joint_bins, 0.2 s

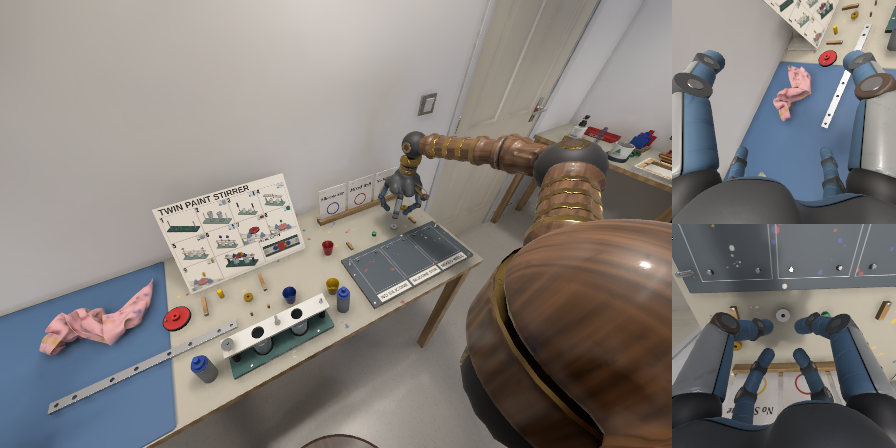R joints 70 93 -108 78 97 -69 -37, 690 -637 106, 6 1 -100, 73 69 5, 49, tips 0 -34 179, 35 0 179, 0 35 179, -35 0 179. L joints 105 54 -65 115 -80 79 -119, 556 535 310, 66 -53 -54, -56 -82 12, 195, tips 0 110 179, 110 0 179, 0 -110 179, -110 0 179. Torso joints 340. Base. Camera 108 -40 770, 64 -35 -68, -48 -88 0

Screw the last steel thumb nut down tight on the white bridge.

118 120 123 107 130 123 113 64 128 128 128 128 128 128 128 128 128 128 128 128 128 128 128 128 128 128 128 255 128 128 128 128 128 128 128 128 128 128 128 128 127 128 128 128
